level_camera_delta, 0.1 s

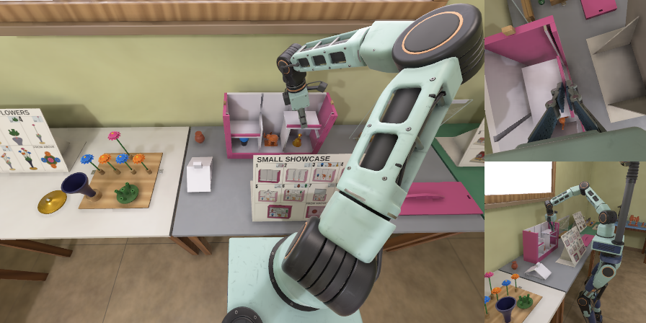R 252 573 575, 37 93 0, 0 0 -100, 6. Base. Camera 810, 0 83 56, 100 0 0

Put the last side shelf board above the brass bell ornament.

R501500501500500500494
